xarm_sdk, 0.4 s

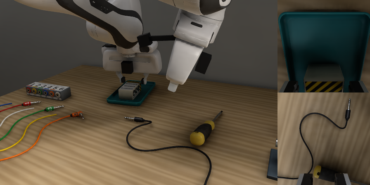R 627 -64 146, -10 31 -95, 95 31 0, 28. L 833 193 48, 10 2 -99, 25 -97 0, 64. Camera 120 -307 344, 77 52 -37, 54 -84 -4
right.set_servo_cartesian([627.5, -63.8, 145.6, -180.0, -19.0, 108.1])
right.set_gripper_position(295)
left.set_servo_cartesian([832.9, 193.3, 47.6, 179.9, -6.0, 14.8])
left.set_gripper_position(679)

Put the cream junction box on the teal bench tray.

right.set_servo_cartesian([627.6, -63.6, 145.3, -180.0, -19.0, 108.1])
left.set_servo_cartesian([819.0, 211.4, 120.4, 179.9, -5.9, 14.7])
